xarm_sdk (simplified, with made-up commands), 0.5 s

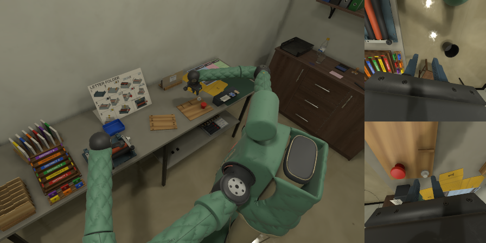R 625 -567 919, -5 -35 -94, 98 -19 2, 29. L 611 405 1105, -1 0 -100, -85 53 1, 36. Base. Camera 107 756 2052, 29 -63 -72, -86 -50 9
right.set_servo_cartesian([625.0, -566.6, 919.5, 178.8, 20.6, 78.6])
right.set_gripper_position(227)
left.set_servo_cartesian([611.3, 404.7, 1104.9, 179.4, -0.1, -122.1])
left.set_gripper_position(279)
base.move(0.0, 0.0, 0.0)

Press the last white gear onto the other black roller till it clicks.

right.set_servo_cartesian([607.3, -631.5, 865.7, 180.0, 29.7, 79.6])
left.set_servo_cartesian([611.6, 404.2, 1105.1, 179.4, -0.1, -122.1])
base.move(0.0, 0.1, 0.0)
